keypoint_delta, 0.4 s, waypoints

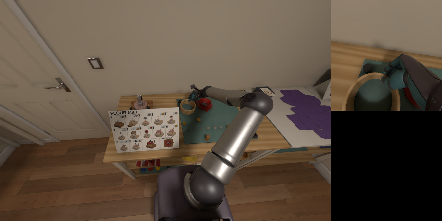R 209 679 702, -43 90 1, 18 8 98, 0, tips 16 38 124, 22 53 125, 4 53 125, -12 48 121, -27 51 109. Base. Camera 759, 0 76 65, 100 0 0

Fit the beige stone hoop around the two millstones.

R394393466495499522509500527t501526488i498486494m501493496r500498499l500501500 B500500500
